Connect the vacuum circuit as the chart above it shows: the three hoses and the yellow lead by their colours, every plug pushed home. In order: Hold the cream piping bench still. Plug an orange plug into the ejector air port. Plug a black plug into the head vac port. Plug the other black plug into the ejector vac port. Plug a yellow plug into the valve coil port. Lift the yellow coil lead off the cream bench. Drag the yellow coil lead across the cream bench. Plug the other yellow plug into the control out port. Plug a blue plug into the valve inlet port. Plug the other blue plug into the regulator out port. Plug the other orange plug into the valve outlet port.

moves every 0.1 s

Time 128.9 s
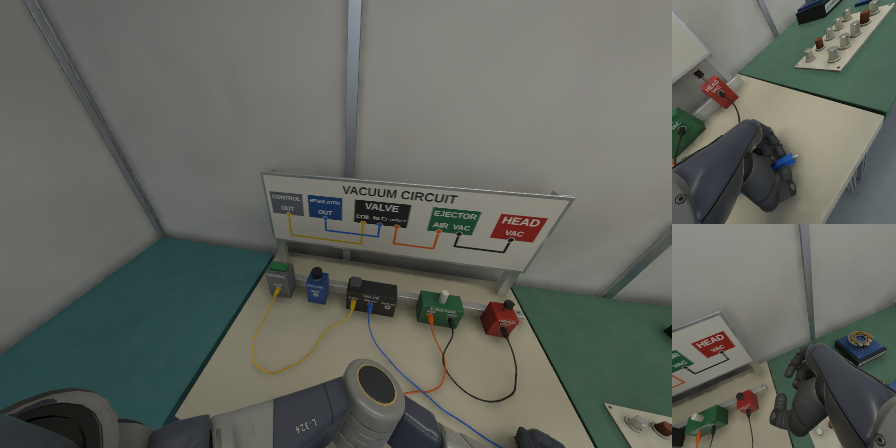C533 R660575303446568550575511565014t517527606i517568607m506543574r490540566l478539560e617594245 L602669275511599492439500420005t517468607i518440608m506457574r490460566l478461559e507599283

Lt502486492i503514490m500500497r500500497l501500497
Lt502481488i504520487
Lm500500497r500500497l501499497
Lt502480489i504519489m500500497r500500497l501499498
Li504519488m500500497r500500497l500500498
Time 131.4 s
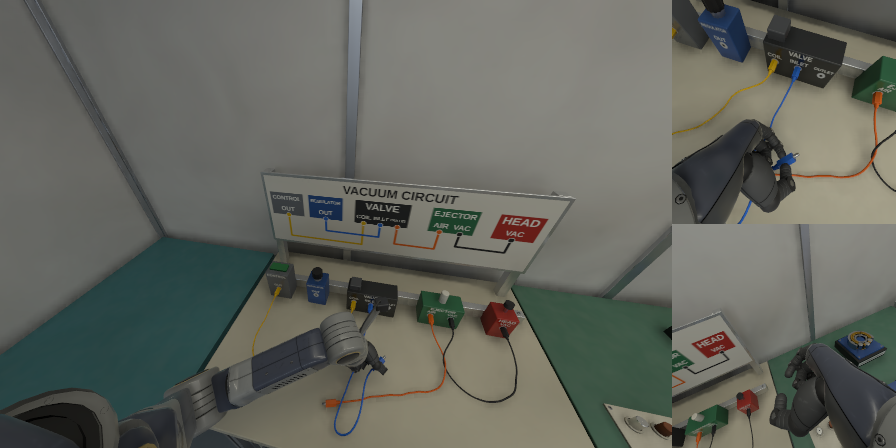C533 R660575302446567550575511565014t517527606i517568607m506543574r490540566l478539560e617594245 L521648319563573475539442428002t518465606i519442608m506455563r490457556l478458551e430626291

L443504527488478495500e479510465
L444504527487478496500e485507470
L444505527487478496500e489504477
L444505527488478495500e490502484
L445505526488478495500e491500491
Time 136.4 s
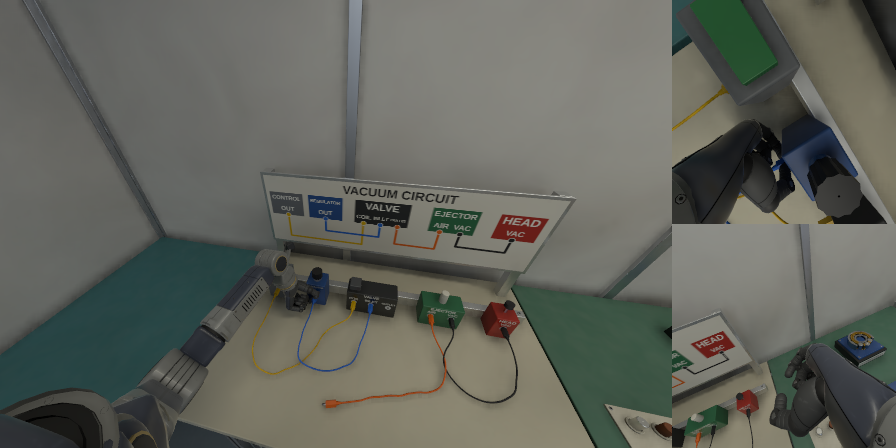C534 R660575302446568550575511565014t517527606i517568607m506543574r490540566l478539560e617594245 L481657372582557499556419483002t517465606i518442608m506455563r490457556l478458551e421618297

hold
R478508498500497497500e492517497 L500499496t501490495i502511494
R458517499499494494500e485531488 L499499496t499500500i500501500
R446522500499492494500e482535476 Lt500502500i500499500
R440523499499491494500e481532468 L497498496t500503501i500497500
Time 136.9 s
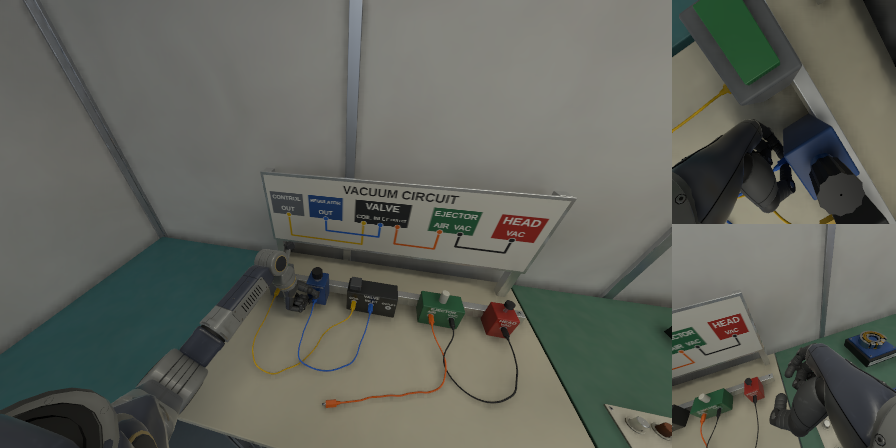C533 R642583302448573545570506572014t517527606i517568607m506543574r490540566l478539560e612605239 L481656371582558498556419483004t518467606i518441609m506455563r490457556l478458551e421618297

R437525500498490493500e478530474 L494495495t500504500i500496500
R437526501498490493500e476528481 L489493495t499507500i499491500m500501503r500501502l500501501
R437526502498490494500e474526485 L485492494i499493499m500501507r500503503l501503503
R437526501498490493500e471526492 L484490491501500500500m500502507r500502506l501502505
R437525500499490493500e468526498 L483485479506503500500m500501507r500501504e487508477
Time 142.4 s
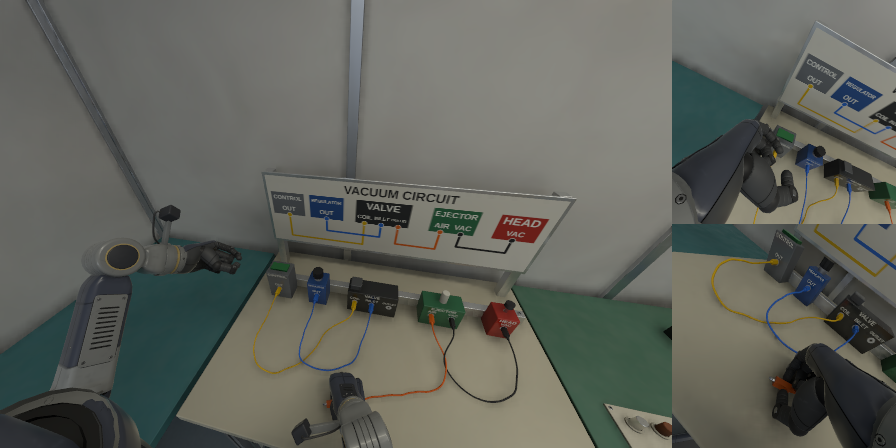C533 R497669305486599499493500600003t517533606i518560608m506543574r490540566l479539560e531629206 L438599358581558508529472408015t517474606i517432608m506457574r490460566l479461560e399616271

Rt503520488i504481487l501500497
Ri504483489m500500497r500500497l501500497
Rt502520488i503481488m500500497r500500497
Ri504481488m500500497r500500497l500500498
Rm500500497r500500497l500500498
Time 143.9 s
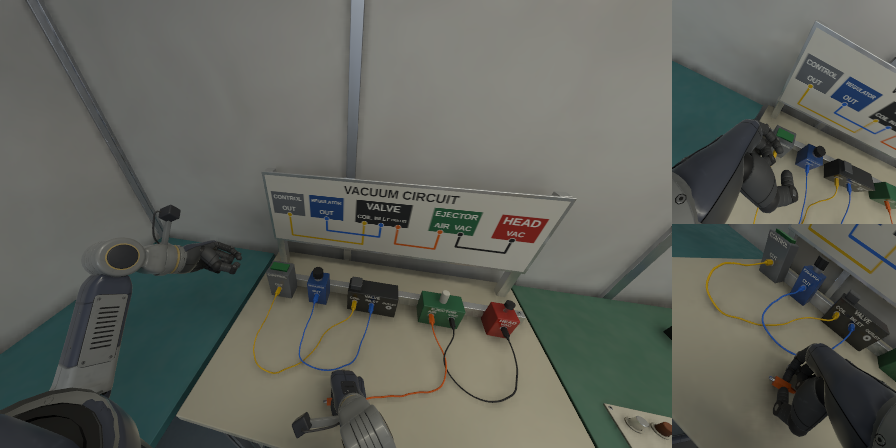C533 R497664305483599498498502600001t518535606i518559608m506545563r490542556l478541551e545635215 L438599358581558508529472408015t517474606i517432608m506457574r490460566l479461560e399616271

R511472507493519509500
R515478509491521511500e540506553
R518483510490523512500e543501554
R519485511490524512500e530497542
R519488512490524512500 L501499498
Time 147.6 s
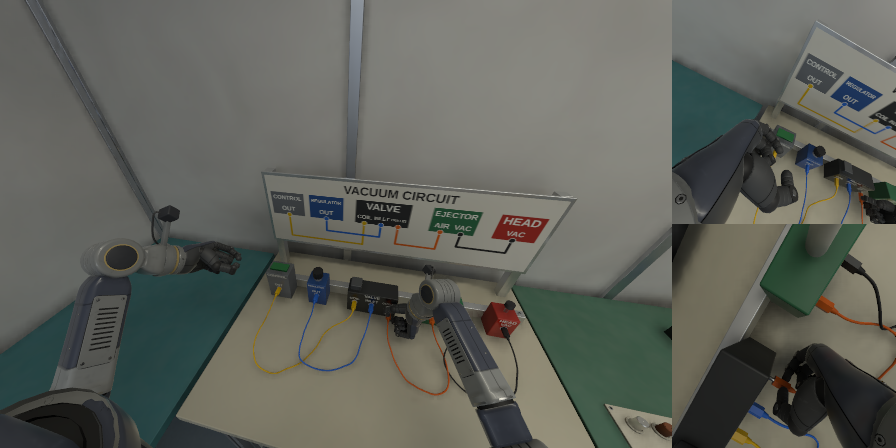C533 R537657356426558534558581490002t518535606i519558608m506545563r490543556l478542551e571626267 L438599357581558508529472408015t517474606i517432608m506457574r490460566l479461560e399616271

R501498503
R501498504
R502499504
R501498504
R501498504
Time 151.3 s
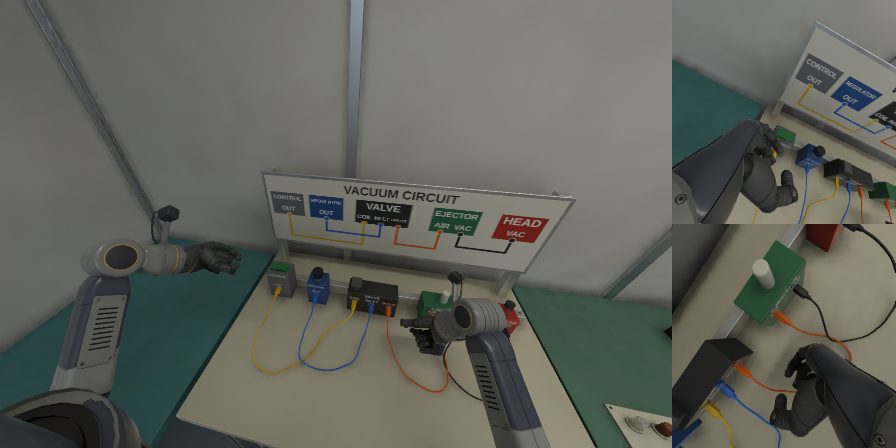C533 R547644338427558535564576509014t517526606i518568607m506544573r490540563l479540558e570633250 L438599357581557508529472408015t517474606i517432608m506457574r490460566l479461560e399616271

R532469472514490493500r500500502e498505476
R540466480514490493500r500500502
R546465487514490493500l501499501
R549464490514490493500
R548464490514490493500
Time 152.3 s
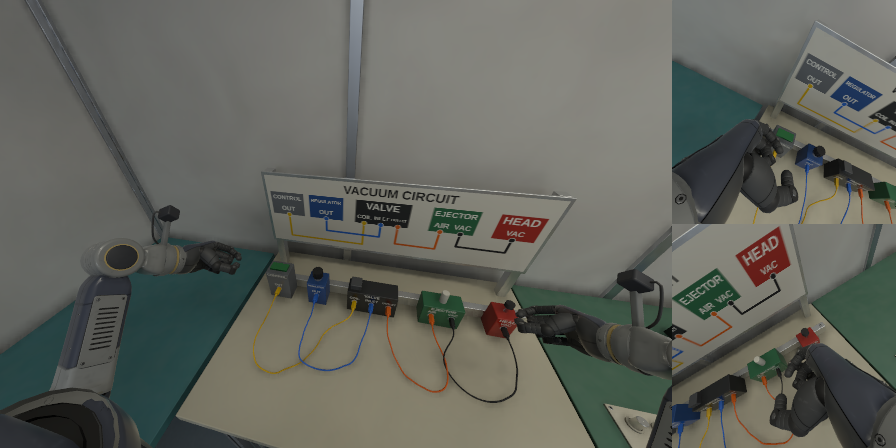C533 R595606323429558540566537565015t517526606i518568607m506544574r490540566l479539560e588627243 L438599357581558508529472408015t517474606i517432608m506457574r490460566l479461560e398616271

R531476493509494496500
R517486496505497497500
hold
R500500499501500500500
hold
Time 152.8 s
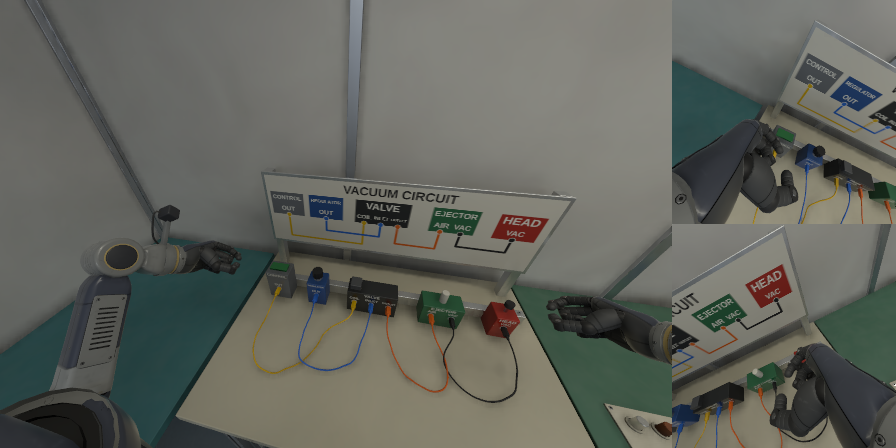C533 R604599321429558540564528572015t517526606i518568607m506544574r490540566l479539560e593624243 L438599357581558508529472408015t517474606i517432608m506457574r490460566l479461560e398616271

hold
hold
hold
R499500499
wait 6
R499499499
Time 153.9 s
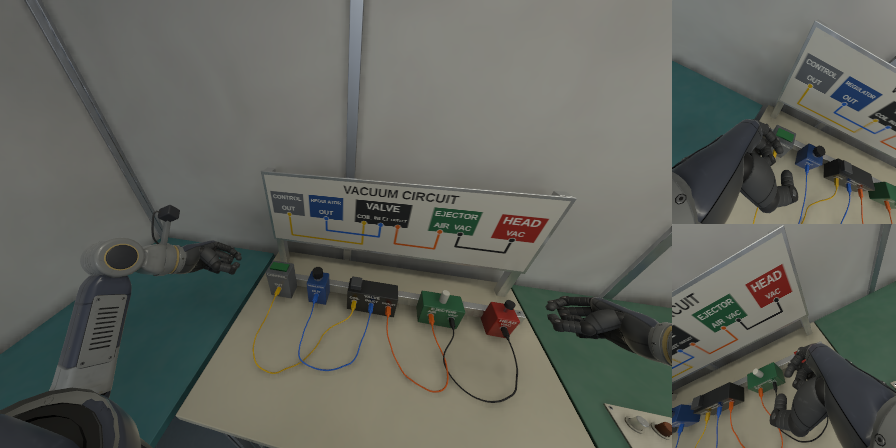C533 R603599321429557541564528572015t517526606i518568607m506544574r490540566l479539560e592624243 L438599357581558508529472408015t517474606i517432608m506457574r490460566l479461560e398616271

hold
hold
hold
hold
hold
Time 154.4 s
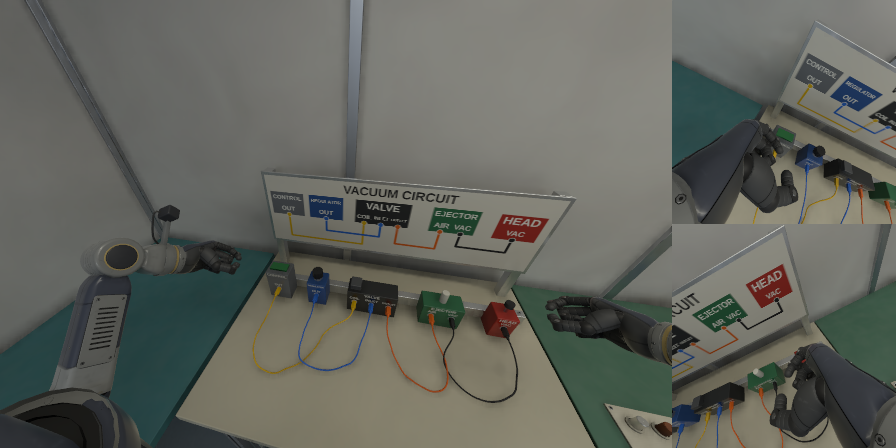C533 R603599321429557541564528572015t517526606i518568607m506544574r490540566l479539560e592624243 L438599357581558508529472408015t517474606i517432608m506457574r490460566l479461560e398616271

hold
hold
hold
hold
hold
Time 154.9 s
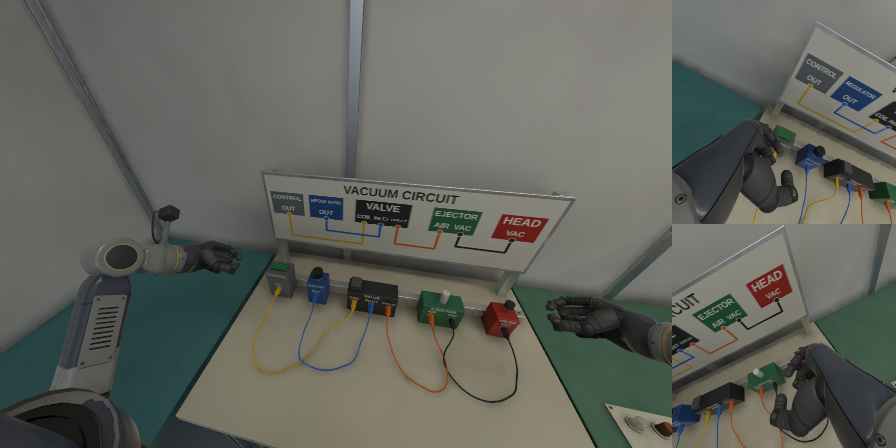C533 R603599321429557541564528572015t517526606i518568607m506544574r490540566l479539560e592624243 L438599357581558508529472408015t517474606i517432608m506457574r490460566l479461560e398616271

done
